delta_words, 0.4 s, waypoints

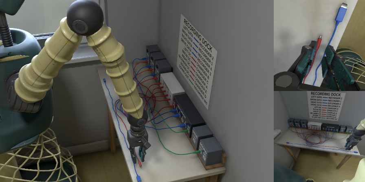R 3 1099 1022, 0 100 0, -96 0 -28, 23. Base. Camera 1904, 0 59 81, 100 0 0

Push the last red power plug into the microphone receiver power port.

R right 6 down 29 away 5 close 6 B500500500
